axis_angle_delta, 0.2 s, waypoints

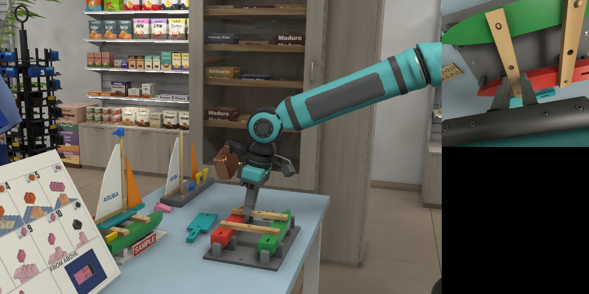R 588 -36 835, 17 -2 -99, 16 99 1, 19. Base. Camera 432 1148 1258, 19 -96 -21, -98 -19 1

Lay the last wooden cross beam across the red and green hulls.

position: 0.0 0.0 -0.6; rotation: -1.00 -0.06 0.00 0.5; gripper: 0.0
